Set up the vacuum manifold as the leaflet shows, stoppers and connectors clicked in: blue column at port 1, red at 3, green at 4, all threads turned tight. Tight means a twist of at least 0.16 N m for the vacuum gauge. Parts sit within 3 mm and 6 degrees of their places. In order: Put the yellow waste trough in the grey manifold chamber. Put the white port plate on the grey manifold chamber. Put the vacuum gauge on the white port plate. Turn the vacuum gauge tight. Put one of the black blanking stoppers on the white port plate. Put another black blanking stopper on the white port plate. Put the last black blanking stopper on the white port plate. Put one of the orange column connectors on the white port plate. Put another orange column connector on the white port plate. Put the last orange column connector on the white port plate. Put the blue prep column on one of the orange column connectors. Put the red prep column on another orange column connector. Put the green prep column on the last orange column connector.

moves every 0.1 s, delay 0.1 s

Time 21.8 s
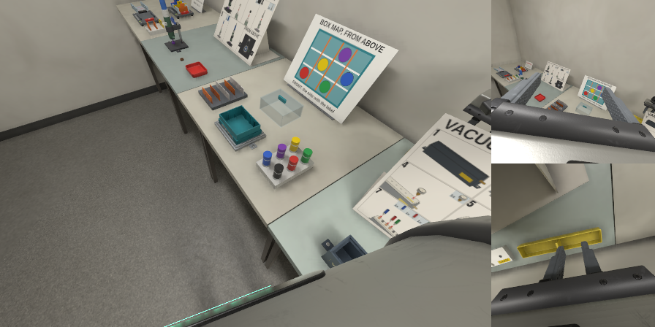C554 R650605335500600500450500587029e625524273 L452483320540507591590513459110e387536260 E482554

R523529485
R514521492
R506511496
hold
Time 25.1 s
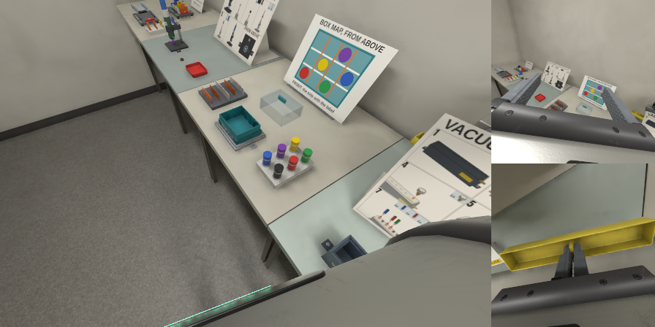C554 R656613335500600500451500587005e624530277 L452483320540507591590513459110e387536260 E482554

R483457522500501500500
R484457522500502500500
R485456520500505500500
R486455516500507500500
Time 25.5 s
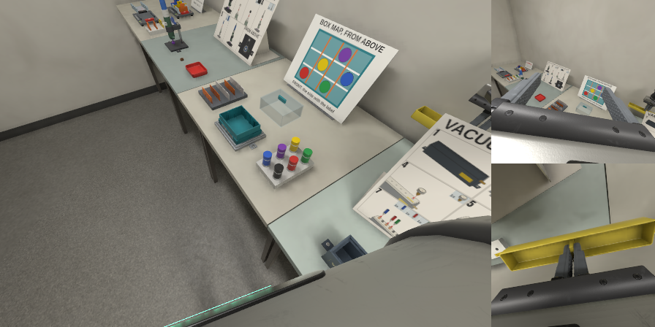C554 R650596344500600500453500588005e623529277 L452483320540507591590513459110e387536260 E482554

R490456508501507500500
R495458500501507501500
R503458489500503501500
R508458481500499500500
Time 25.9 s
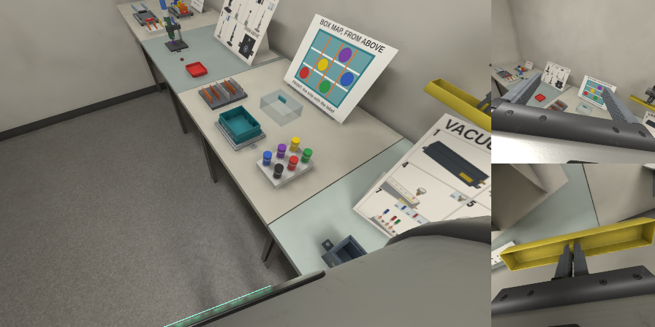C554 R647575345500600500462500593005e624527277 L452483320540507591590513459110e387536260 E482554

R512458475500495500500
R514460472500492500500e506491484
R515463471500492500500
R514467473499494500500
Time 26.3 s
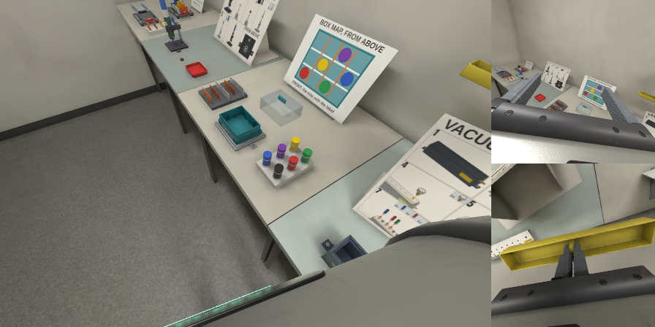C554 R652559335500600501455499589005e625523271 L452483320540507591590513459110e387536260 E482554

R510475479499497500500
R506484486e501491493
R504492493
hold
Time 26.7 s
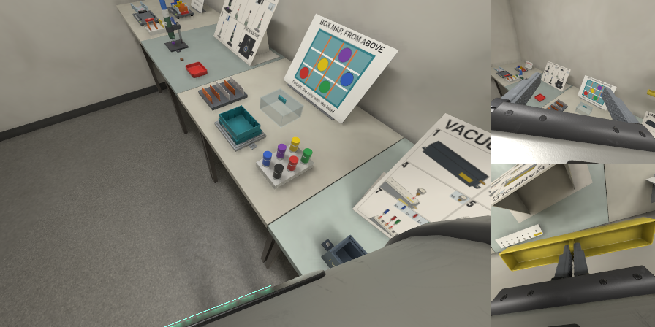C554 R656549326500600500451500587005e626520266 L452483320540507591590513459110e387536260 E482554

hold
hold
B499500501
B494500507
B483500518
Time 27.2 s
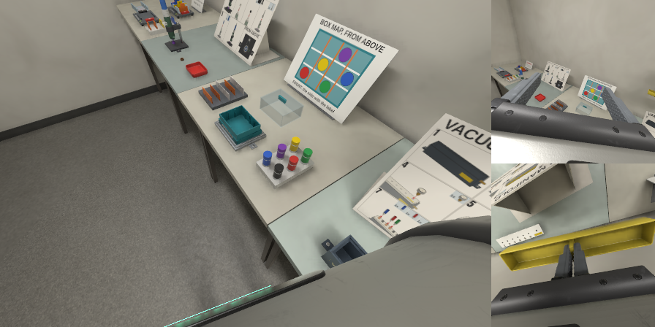C554 R656549326500600500451500587005e626519265 L452483320540507591590513459110e387536260 E482554

B470499532
R500498498 L499499496 B458498544
R499499499 B449498553
R499500500500499500500 B442497560
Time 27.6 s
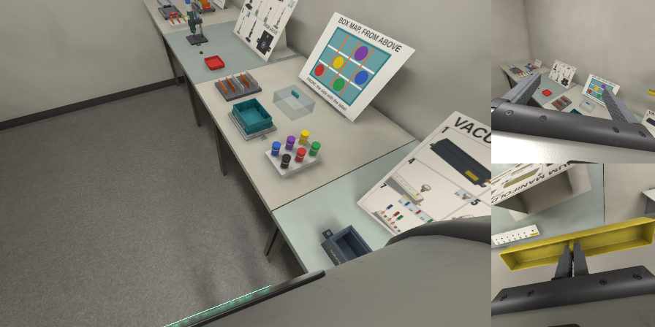C554 R656549327500600500451500587005e626519266 L452483320540507591590513459110e387536265 E482554

B438496565
B436496568
R501500500 B437496567
R500500501 L500500500 B440496563
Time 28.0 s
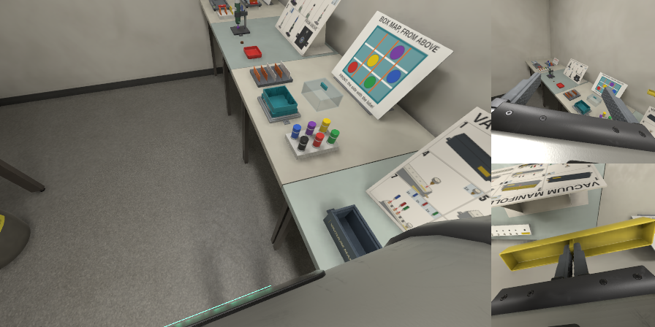C554 R656549327500600500451500587005e626519266 L452483320540507591590513459110e387536260 E482554

B446497557
B454498549
B464498539
R500500501 B476499527
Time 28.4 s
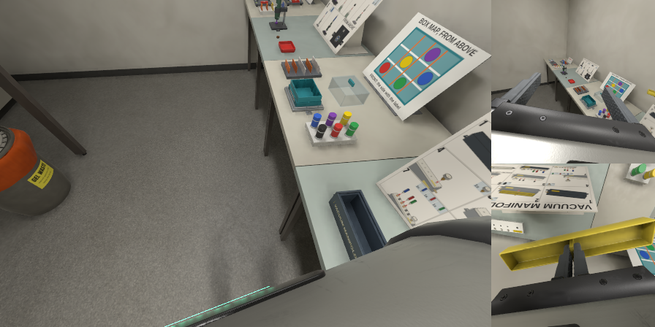C554 R656549327500600500451500587005e626520267 L452483320540507591590513459110e387536260 E482554

R501501500 L501501503 B488500514
R501501500 B497500500
B501500486
L501500501 B501500473
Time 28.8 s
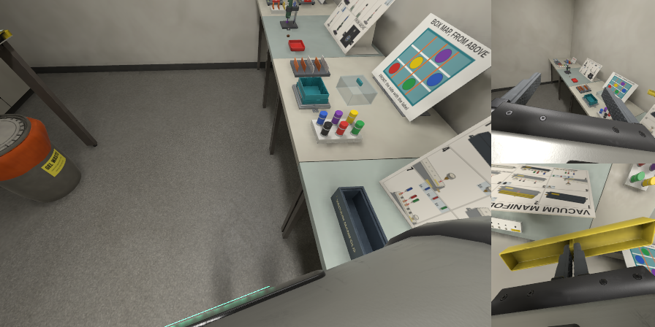C554 R656549326500600500451500587005e626519265 L452483320540507591590513459110e387536260 E482554

R501499498 L502499500 B500500461
R501499498501501500500 B499500450
R501500499 L501500500 B499500441
R501500499 B500500434
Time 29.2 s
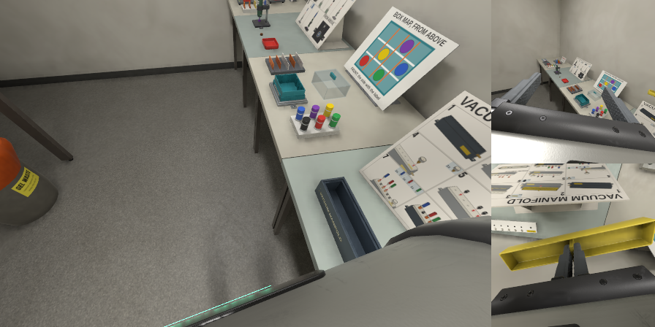C554 R656549326500600501451499587005e626519265 L453483320540507591590513459110e387536260 E482554

B500500428
B500500425
B500500425
R500500499499500500500 B500500427
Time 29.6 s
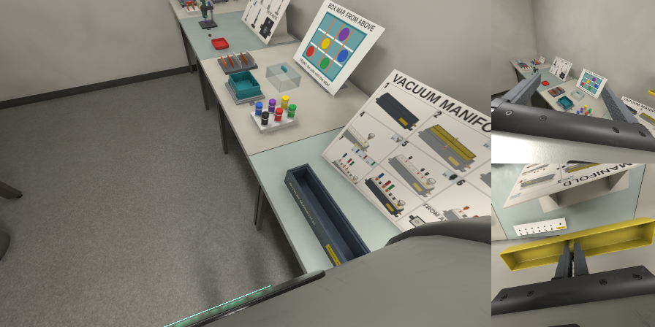C554 R656549326500600501451499587005e626519265 L453483320540507591590513459110e387536260 E482554

L500500500 B500500430
B500500436
R500499500 B500500445
B500500455
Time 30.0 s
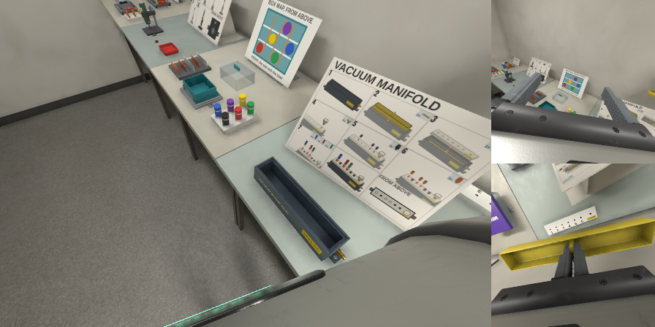C554 R656549326500600500451500587005e626519265 L453483320540507591590513459110e387536260 E482554

R499499501 B500500466
L499500499 B500500479
R499500501 L498500499 B500500492
R498500501
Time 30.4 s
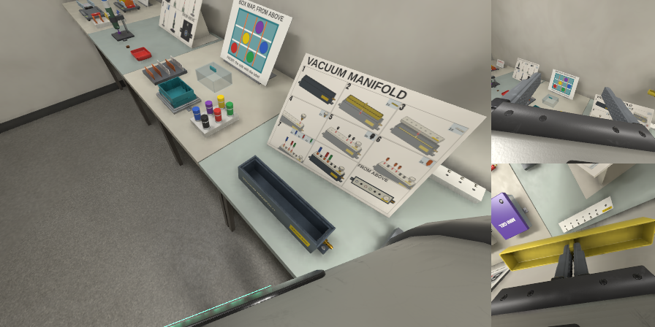C554 R656549326500600500451500587005e626519265 L452483320540507591590513459110e387536260 E482554

hold
hold
hold
R489501499
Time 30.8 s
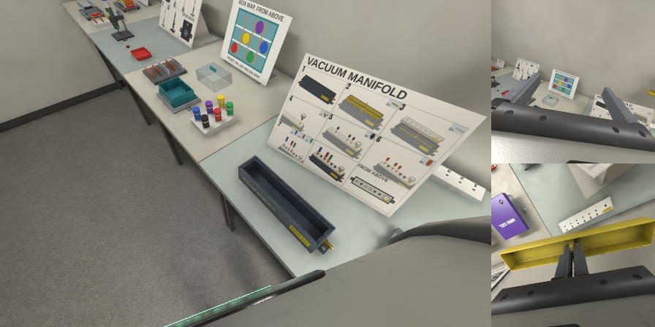C554 R656549326500600500451500587005e626519265 L452483320540507591590513459110e387536260 E482554

R476502499500499500500e501489483
R461504497500497500500e500481476
R450507496500495500500e500484477
R445508495500493501500
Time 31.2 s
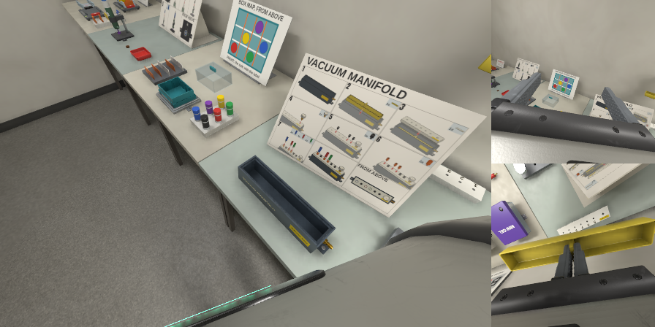C554 R640551325501600500448501585005e626513257 L452483320540507591590513459110e387536260 E482554

R445508496500490501500
R445508496500488501500
R444508496500486501500
R444508496500485501500
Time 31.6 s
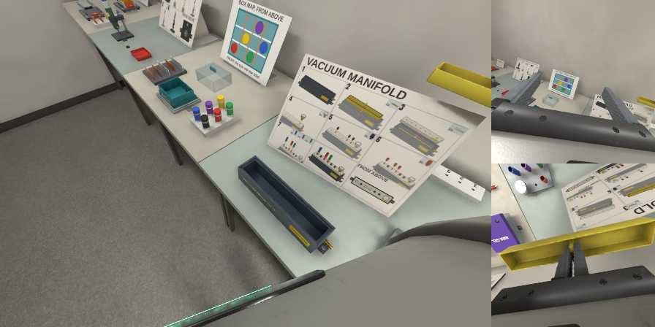C554 R620555324500600500436500577005e626512253 L452483320540507591590513459110e387536260 E482554

R445509496500485500500
R445511497500486501500
R445513497500489501500
R446515497500493501500
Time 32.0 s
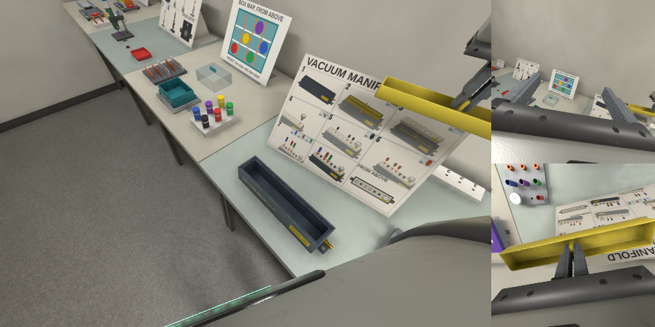C554 R593560322500600500420500561005e627515259 L452483320540507591590513459110e387536260 E482554

R447518498
R449522499500502500500
R452527499500505500500
R457533499500508501500
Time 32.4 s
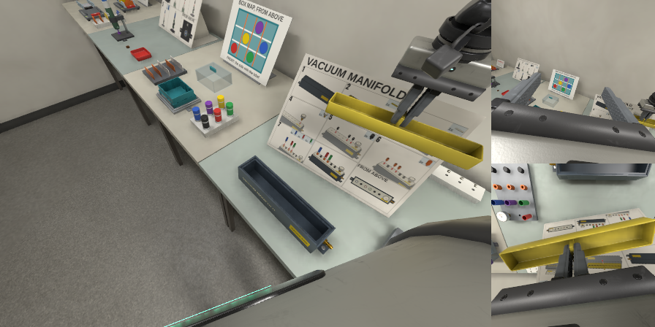C554 R570570321501600500421500561005e624525275 L452483320540507591590513459110e387536260 E482554

R460538499500510501500
R463540499501511500500
R464541498501510500500e483528527
R463541496500508501500
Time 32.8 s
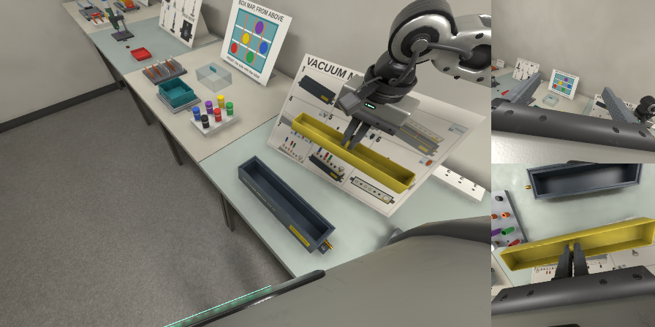C554 R554588321500600500431500573005e618538288 L452483320540507591590513459110e387536260 E482554

R462539493500506501500
R462536489500504500500
R464531486
R471523487
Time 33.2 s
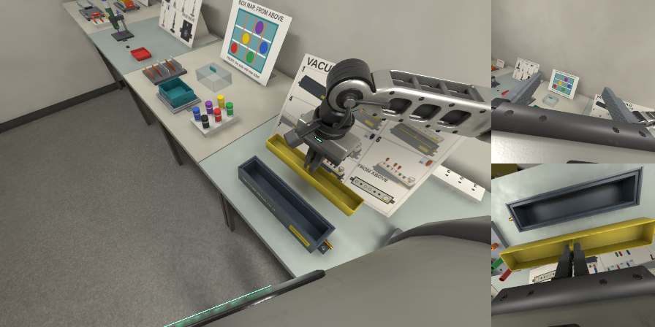C554 R537604317500600500436500577005e607553298 L452483320540507591590513459110e387536260 E482554

R480514490
R490506494
hold
hold
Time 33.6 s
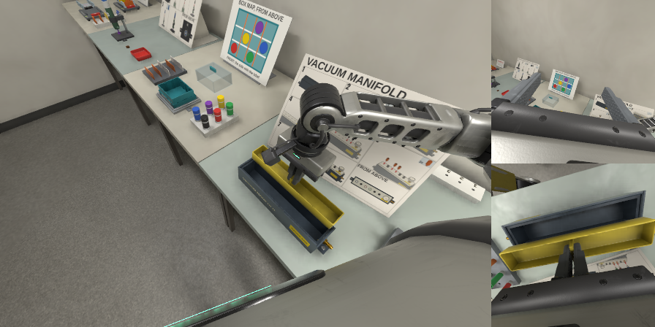C554 R532607314500600500436500577005e602557300 L452483320540507591590513459110e387536260 E482554

hold
hold
hold
R501500500
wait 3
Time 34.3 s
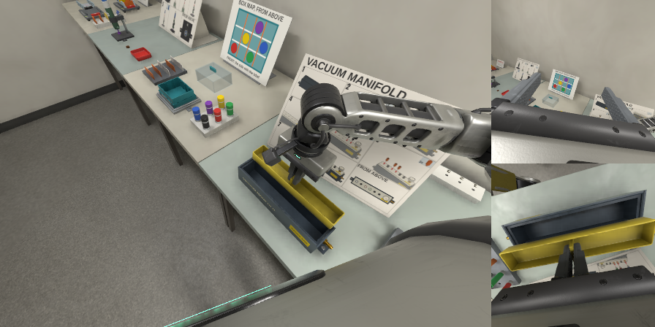C554 R532607314500600500436500577005e603557299 L452483320540507591590513459110e387536260 E482554

R493503495
R487507490
R486511490
R489516493
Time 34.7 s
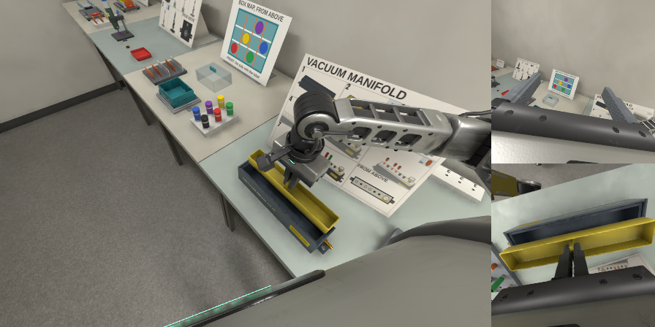C554 R528610311500600500436500577005e599560301 L452483320540507591590513459110e387536260 E482554

R494523496500501501500
R498528498
R500528500500500500500
R500523500
